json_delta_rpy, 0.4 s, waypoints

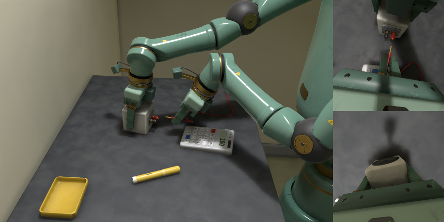R 595 -48 33, 14 -3 -99, -19 -98 0, 75. L 468 -32 48, 52 -9 -85, -19 -98 -1, 8. Base. Camera 412 760 570, 9 -84 -53, -99 -12 1

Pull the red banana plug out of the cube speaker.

{"right": {"position": {"x": -0.5, "y": -0.3, "z": 0.9}, "rotation": {"roll": 0.3, "pitch": 0.3, "yaw": 0.1}, "grip": 1.00}, "left": {"position": {"x": 37.9, "y": 49.9, "z": 28.1}, "rotation": {"roll": -2.4, "pitch": 0.8, "yaw": 6.6}, "grip": 0.00}, "base": {"forward": -0.1, "left": -0.2, "turn_left": -0.1}}
